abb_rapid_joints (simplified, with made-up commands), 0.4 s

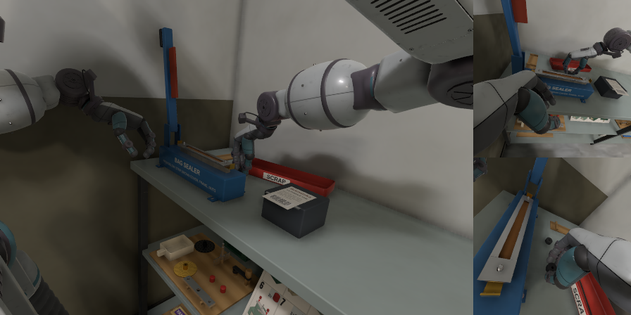R joints 81 27 -100 101 61 -39 12, 575 127 51, 0 0 -100, 35 94 0, 18, tips 22 39 153, 33 78 154, 8 76 154. L joints -32 15 30 140 66 -66 18, 293 273 107, 6 -71 -70, -98 -19 11, 30, tips 21 -33 153, 30 -83 155, 6 -83 155. Torso joints 554. Base. Camera -27 -439 334, 68 68 -29, 72 -68 10
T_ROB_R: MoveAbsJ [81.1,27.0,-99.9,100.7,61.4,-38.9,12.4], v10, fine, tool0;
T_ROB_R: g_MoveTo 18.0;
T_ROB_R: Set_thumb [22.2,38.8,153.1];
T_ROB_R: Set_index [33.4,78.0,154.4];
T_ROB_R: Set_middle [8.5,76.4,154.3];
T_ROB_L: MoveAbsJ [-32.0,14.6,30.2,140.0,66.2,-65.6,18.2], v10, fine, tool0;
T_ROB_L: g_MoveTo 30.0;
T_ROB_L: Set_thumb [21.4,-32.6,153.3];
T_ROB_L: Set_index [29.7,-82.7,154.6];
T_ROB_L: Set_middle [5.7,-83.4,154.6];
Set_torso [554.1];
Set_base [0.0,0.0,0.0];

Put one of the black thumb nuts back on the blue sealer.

T_ROB_R: MoveAbsJ [85.3,28.9,-97.8,106.8,61.5,-44.0,19.2], v200, fine, tool0;
T_ROB_R: g_MoveTo 3.5;
T_ROB_R: Set_thumb [22.7,52.0,149.0];
T_ROB_R: Set_index [32.6,71.9,152.8];
T_ROB_R: Set_middle [8.2,70.0,152.0];
T_ROB_L: MoveAbsJ [-32.1,14.5,30.1,140.0,66.1,-65.6,18.2], v10, fine, tool0;
T_ROB_L: g_MoveTo 30.6;
T_ROB_L: Set_thumb [21.6,-32.7,153.4];
T_ROB_L: Set_index [29.7,-83.0,154.6];
T_ROB_L: Set_middle [5.7,-83.4,154.7];
Set_base [-0.1,0.1,0.0];
